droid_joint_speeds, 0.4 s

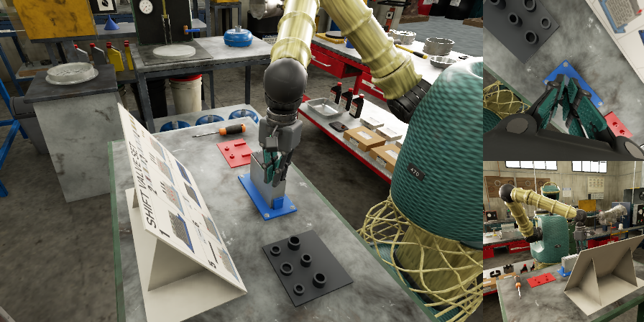R joints 140 21 52 107 -47 -66 23, 655 11 121, 1 2 -100, 62 -78 -1, 9. Torso joints 481. Camera 876 511 554, -21 -78 -59, -97 26 1

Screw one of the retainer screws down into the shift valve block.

[0.33, -0.28, -0.46, 0.01, 0.44, 0.27, 1.84, 1.00, 0.000]
